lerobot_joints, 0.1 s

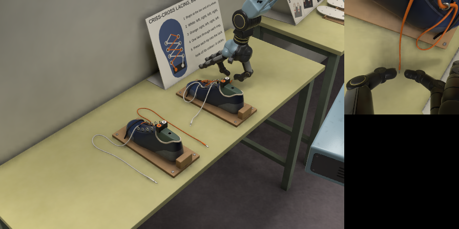R joints 54 69 21 87 -32 23 -21, 657 -461 31, 16 1 -99, 99 4 16, 16, tips 0 -23 159, 30 125 157, 0 16 160, -30 125 157. Torso joints 694. Base. Camera 60 969 1087, 41 -66 -63, -86 -52 -2
{"j1.pos": 54.1, "j2.pos": 68.6, "j3.pos": 20.6, "j4.pos": 86.7, "j5.pos": -32.0, "j6.pos": 23.4, "j7.pos": -20.6, "grip.pos": 11, "thumb_x.pos": 0.0, "thumb_y.pos": -23.4, "thumb_z.pos": 158.7, "index_x.pos": 30.3, "index_y.pos": 124.5, "index_z.pos": 157.2, "middle_x.pos": 0.0, "middle_y.pos": 16.2, "middle_z.pos": 159.5, "ring_x.pos": -30.3, "ring_y.pos": 124.6, "ring_z.pos": 157.1, "t1.pos": 693.6, "forward.pos": 0.0, "left.pos": 0.0, "turn_left.pos": 0.0}

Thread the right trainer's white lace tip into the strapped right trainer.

{"j1.pos": 53.5, "j2.pos": 64.0, "j3.pos": 21.3, "j4.pos": 89.7, "j5.pos": -31.1, "j6.pos": 26.1, "j7.pos": -20.5, "grip.pos": 8, "thumb_x.pos": 0.0, "thumb_y.pos": -20.1, "thumb_z.pos": 158.3, "index_x.pos": 30.3, "index_y.pos": 124.2, "index_z.pos": 157.8, "middle_x.pos": 0.0, "middle_y.pos": 16.3, "middle_z.pos": 159.5, "ring_x.pos": -30.3, "ring_y.pos": 124.5, "ring_z.pos": 157.3, "t1.pos": 693.8, "forward.pos": 0.0, "left.pos": 0.0, "turn_left.pos": 0.0}
